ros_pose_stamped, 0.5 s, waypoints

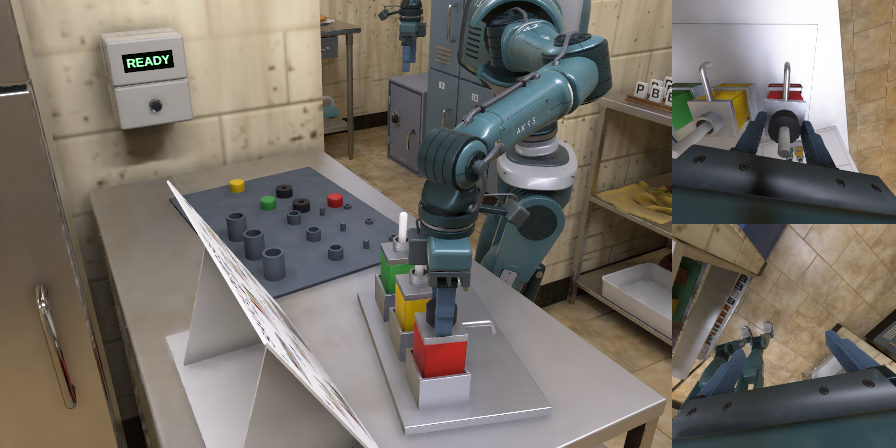R 332 -380 1088, 0 0 -100, 0 -100 0, 110. L 115 786 1023, 0 0 -100, -19 98 0, 48. Base. Camera 74 1440 1475, 24 -86 -45, -97 -25 -2
right_pose: {position: {x: 0.3321, y: -0.3797, z: 1.0880}, orientation: {x: -1.000, y: 0.000, z: 0.000, w: 0.000}}
right_gripper: {position: 0.1100}
left_pose: {position: {x: 0.1154, y: 0.7859, z: 1.0233}, orientation: {x: -0.094, y: 0.996, z: -0.002, w: 0.000}}
left_gripper: {position: 0.0482}
base: {forward: 0.0000, left: 0.0000, turn_left: 0.000}

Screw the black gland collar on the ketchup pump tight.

right_pose: {position: {x: 0.3320, y: -0.3797, z: 1.0880}, orientation: {x: -1.000, y: 0.000, z: 0.000, w: 0.000}}
left_pose: {position: {x: 0.1154, y: 0.7862, z: 1.0233}, orientation: {x: -0.090, y: 0.996, z: -0.002, w: 0.001}}
left_gripper: {position: 0.0332}
base: {forward: 0.0001, left: -0.0001, turn_left: 0.000}
